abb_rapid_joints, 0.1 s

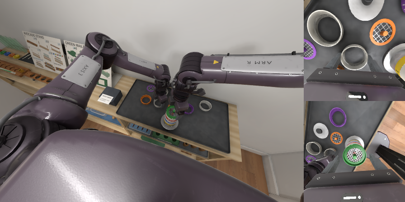R joints 108 13 -110 106 -71 12 63, 403 -3 186, 0 0 -100, -87 -49 0, 95. L joints 92 17 -126 80 -55 8 109, 515 112 28, 0 0 -100, -71 -71 0, 80. Torso joints 775. Base. Camera 122 25 672, 50 19 -85, 35 -94 0
T_ROB_R: MoveAbsJ [107.8,12.9,-109.5,106.5,-70.5,12.1,63.0], vmax, fine, tool0;
T_ROB_R: g_MoveTo 94.8;
T_ROB_L: MoveAbsJ [91.7,17.4,-126.0,79.6,-55.1,7.6,109.0], vmax, fine, tool0;
T_ROB_L: g_MoveTo 79.8;
Set_torso [774.9];
Set_base [0.0,0.0,0.0];

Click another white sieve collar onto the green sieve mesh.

T_ROB_R: MoveAbsJ [109.1,14.5,-109.4,105.0,-71.5,14.1,60.5], vmax, fine, tool0;
T_ROB_L: MoveAbsJ [92.0,17.5,-125.8,79.8,-55.4,7.7,109.0], vmax, fine, tool0;
T_ROB_L: g_MoveTo 70.8;
